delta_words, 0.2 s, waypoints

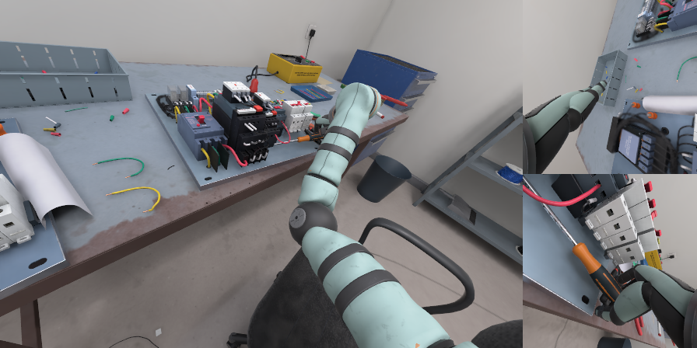R 269 284 530, 34 93 11, -31 0 95, 0, tips 13 24 104, 18 39 100, 5 32 89. L -366 82 192, -23 96 -15, 28 -9 -96, 25, tips 47 -87 63, 22 -121 81, 3 -129 86. Base. Head -28 15. Camera 315, 16 65 74, 97 -24 0

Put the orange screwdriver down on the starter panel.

R right 0 tipaway 0t500501500i500500501m500500499 L tipaway 0t501500500i500500500m500500500 B500500500 E500501
